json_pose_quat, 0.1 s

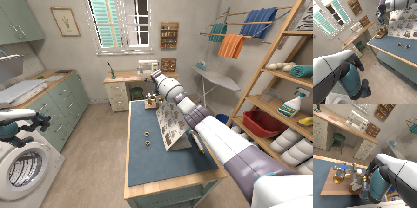R 980 -191 188, 0 1 -100, 91 -42 0, 8, tips 24 36 133, 27 76 135, 9 54 83. L 483 422 343, -1 0 -100, -95 30 1, 17, tips 24 -32 133, 25 -85 135, 8 -54 93. Base. Camera 124 -15 707, 79 -15 -59, -18 -98 0
{"right": {"position": [0.980, -0.191, 0.188], "rotation": [0.002, -0.843, -0.538, -0.003], "gripper": 0.008, "thumb": [0.024, 0.036, 0.133], "index": [0.027, 0.076, 0.135], "middle": [0.009, 0.054, 0.083]}, "left": {"position": [0.483, 0.422, 0.343], "rotation": [0.003, 0.590, -0.808, -0.002], "gripper": 0.017, "thumb": [0.024, -0.032, 0.133], "index": [0.025, -0.085, 0.135], "middle": [0.008, -0.054, 0.093]}, "base": [0.000, 0.000, 0.000]}

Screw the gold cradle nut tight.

{"right": {"position": [0.980, -0.192, 0.188], "rotation": [0.000, -0.847, -0.532, 0.003], "gripper": 0.000, "thumb": [0.026, 0.049, 0.128], "index": [0.029, 0.064, 0.129], "middle": [0.009, 0.054, 0.080]}, "left": {"position": [0.483, 0.421, 0.343], "thumb": [0.024, -0.033, 0.133], "middle": [0.009, -0.054, 0.092]}}
